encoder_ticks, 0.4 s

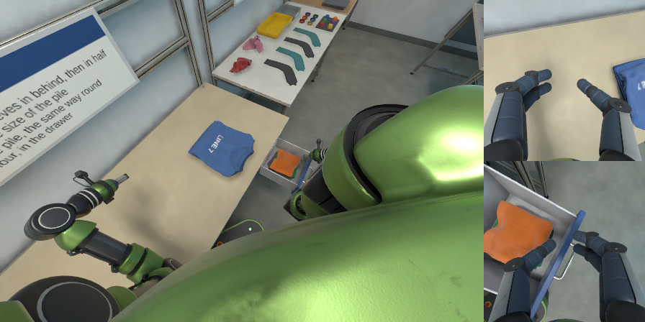R joints 70 4 88 39 -100 37, 327 -611 847, 35 -31 -88, -41 -90 15, 26, tips 0 -22 146, 12 21 147, -12 21 147. L joints 31 -4 137 54 -103 87, 481 317 1108, 61 8 -79, 21 -98 6, 39, tips 0 29 146, 12 -27 146, -12 -27 147. Torso joints 709. Base. Head -26 63. Camera 89 -28 1694, 41 -20 -89, -43 -90 0
2847,2094,3051,2490,914,2470,26,0,-22,146,12,21,147,-12,21,147,2396,2006,3606,2663,880,3032,39,0,29,146,12,-27,146,-12,-27,147,709,0,0,2048,1755,2764

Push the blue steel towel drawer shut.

2875,2097,3042,2473,897,2377,8,0,-12,146,12,11,147,-12,11,147,2396,2005,3606,2663,880,3032,39,0,29,145,12,-28,146,-12,-27,147,709,0,0,2048,1756,2764
